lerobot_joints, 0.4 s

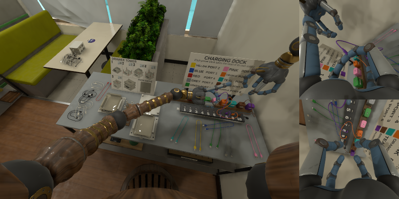R joints 86 86 -87 99 87 -92 55, 578 -631 338, 3 2 -100, 74 -67 1, 56, tips 0 -38 179, 38 0 179, 0 38 179, -38 0 179. L joints -5 42 -66 68 130 -34 -3, 573 -460 260, -11 -99 1, -99 11 0, 0, tips 0 8 161, 128 0 172, 0 -8 162, -116 0 177. Torso joints 507. Base. Head 0 54. Camera 109 -6 882, 59 0 -81, 0 -100 0
{"right_j1.pos": 85.7, "right_j2.pos": 86.4, "right_j3.pos": -86.7, "right_j4.pos": 98.8, "right_j5.pos": 87.5, "right_j6.pos": -91.9, "right_j7.pos": 55.2, "right_grip.pos": 29, "right_thumb_x.pos": 0.0, "right_thumb_y.pos": -37.7, "right_thumb_z.pos": 179.0, "right_index_x.pos": 37.7, "right_index_y.pos": -0.2, "right_index_z.pos": 179.2, "right_middle_x.pos": -0.3, "right_middle_y.pos": 37.7, "right_middle_z.pos": 178.6, "right_ring_x.pos": -37.7, "right_ring_y.pos": 0.0, "right_ring_z.pos": 178.6, "left_j1.pos": -4.7, "left_j2.pos": 41.8, "left_j3.pos": -65.5, "left_j4.pos": 68.3, "left_j5.pos": 129.9, "left_j6.pos": -33.6, "left_j7.pos": -3.1, "left_grip.pos": 0, "left_thumb_x.pos": 0.0, "left_thumb_y.pos": 7.6, "left_thumb_z.pos": 161.2, "left_index_x.pos": 127.9, "left_index_y.pos": 0.0, "left_index_z.pos": 171.8, "left_middle_x.pos": 0.1, "left_middle_y.pos": -8.4, "left_middle_z.pos": 161.7, "left_ring_x.pos": -115.5, "left_ring_y.pos": -0.2, "left_ring_z.pos": 176.9, "t1.pos": 506.8, "forward.pos": 0.0, "left.pos": 0.0, "turn_left.pos": 0.0, "pan.pos": -0.1, "tilt.pos": 54.0}

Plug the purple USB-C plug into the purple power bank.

{"right_j1.pos": 82.6, "right_j2.pos": 85.4, "right_j3.pos": -80.8, "right_j4.pos": 101.6, "right_j5.pos": 97.6, "right_j6.pos": -94.5, "right_j7.pos": 58.3, "right_grip.pos": 29, "right_thumb_x.pos": 0.0, "right_thumb_y.pos": -38.0, "right_thumb_z.pos": 179.6, "right_index_x.pos": 38.2, "right_index_y.pos": -0.2, "right_index_z.pos": 179.4, "right_middle_x.pos": -0.3, "right_middle_y.pos": 37.7, "right_middle_z.pos": 178.6, "right_ring_x.pos": -38.0, "right_ring_y.pos": 0.0, "right_ring_z.pos": 178.6, "left_j1.pos": -6.8, "left_j2.pos": 42.4, "left_j3.pos": -63.1, "left_j4.pos": 64.6, "left_j5.pos": 131.0, "left_j6.pos": -35.3, "left_j7.pos": -5.0, "left_grip.pos": 0, "left_thumb_x.pos": 0.0, "left_thumb_y.pos": -1.7, "left_thumb_z.pos": 153.8, "left_index_x.pos": 129.3, "left_index_y.pos": 0.0, "left_index_z.pos": 171.2, "left_middle_x.pos": 0.0, "left_middle_y.pos": 8.2, "left_middle_z.pos": 147.8, "left_ring_x.pos": -115.1, "left_ring_y.pos": -0.2, "left_ring_z.pos": 177.1, "t1.pos": 507.6, "forward.pos": -0.1, "left.pos": 0.0, "turn_left.pos": 0.0, "pan.pos": -0.1, "tilt.pos": 54.0}
